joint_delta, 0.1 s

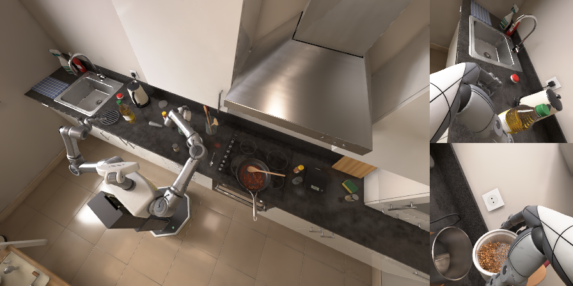R joints 105 19 -73 75 -132 69 -139, 700 186 229, 51 -19 -84, 72 63 29, 81, tips 10 1 135, 26 97 136, 8 98 136, -11 96 131. L joints -38 51 98 129 -110 94 -70, 243 640 299, 93 2 -37, 15 -93 32, 104, tips 9 10 133, 25 -112 135, 6 -113 135, -11 -113 131. Torso joints 697. Base. Camera 185 -504 1338, 37 27 -89, 62 -78 2

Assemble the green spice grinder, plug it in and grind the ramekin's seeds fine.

R520482471513462525509485t493532499i498482500m500489499r500500500 B500500500
